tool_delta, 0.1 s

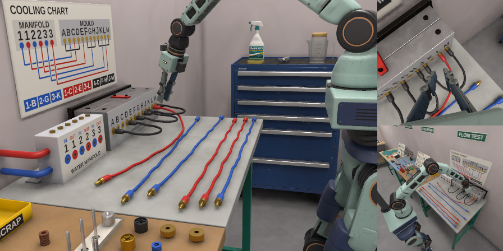R -105 281 1405, -30 92 26, 63 -1 78, 23. Base. Camera 398, -1 28 96, 100 3 0

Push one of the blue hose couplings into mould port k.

R488525494490498524500 B500500500
